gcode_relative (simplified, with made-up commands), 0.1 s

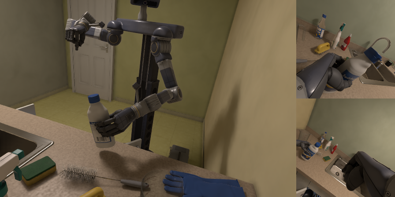R 491 -40 1291, 32 26 -91, 81 43 41, 0, tips 21 44 80, 17 47 124, 6 44 75, -10 40 66, -22 39 60. L 609 313 1056, 47 -77 -42, -86 -51 -2, 42, tips 13 -16 124, 21 -73 125, 3 -74 126, -13 -75 122, -28 -85 110. Camera 991 796 1437, -76 -53 -39, -61 79 12

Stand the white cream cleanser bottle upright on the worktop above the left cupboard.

T2 G91 G1 X-2.1 Y7.8 Z-1.3 A-3.3 B-1.5 C0.3 S27.1
